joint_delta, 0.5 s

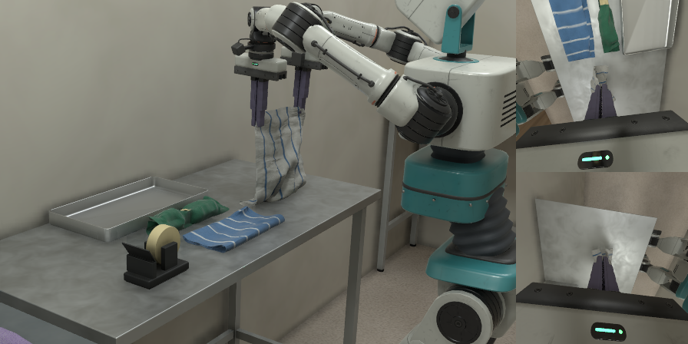R joints 102 24 -81 73 -84 103 142, 539 -131 1049, 4 4 -100, -100 2 -4, 2. L joints 123 14 -117 70 -55 83 136, 538 83 1048, 4 -4 -100, 100 -2 4, 3. Torso joints 334. Base. Camera -444 1627 1446, 51 -81 -28, -84 -54 3

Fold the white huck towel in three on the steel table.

R625458459394540518442503 L556455529371507579448503 B500500500
